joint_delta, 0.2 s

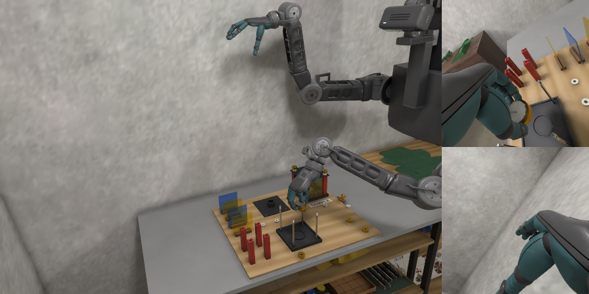R joints 89 13 -10 80 11 -94 8, 666 -286 709, 59 -6 -80, 80 -7 59, 96, tips 15 -12 123, 21 106 124, 4 106 125, -13 107 122. L joints 48 8 -50 87 8 -95 60, 614 25 159, 0 0 -100, -97 -26 0, 39, tips 14 -17 124, 24 -70 126, 7 -71 125, -10 -43 56. Torso joints 354. Base. Camera 1131 877 830, -25 -88 -39, -94 31 -10

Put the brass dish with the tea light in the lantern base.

R501500500499500500500500 L480510479471492556516485t502482497i498510498m500508498r500500500
